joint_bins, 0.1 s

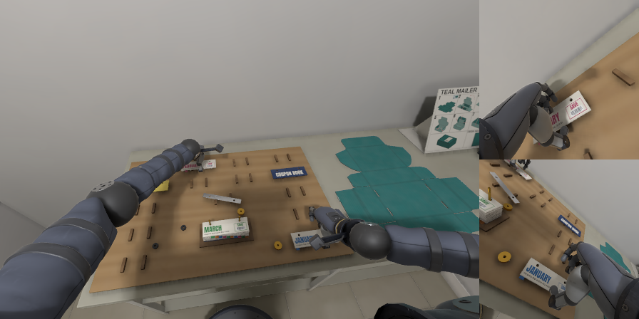R joints 17 79 -65 137 6 -57 82, 347 -284 943, 0 0 -100, 100 0 0, 37, tips 15 11 113, 15 82 114, 6 43 74, -10 40 66, -22 39 59. L joints 63 3 -82 31 43 -40 45, 732 79 886, 0 0 -100, -100 0 0, 37, tips 15 -11 113, 15 -82 114, 6 -43 75, -10 -40 66, -22 -39 59. Torso joints 838. Base. Camera 129 -11 1549, 67 -9 -73, -13 -99 0

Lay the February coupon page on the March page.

128 128 128 128 128 128 128 98 128 128 128 128 128 128 128 128 128 128 128 128 128 128 128 127 127 128 127 128 129 128 80 128 127 127 128 129 128 128 128 128 128 128 128 128 128 128 128 128 128 128
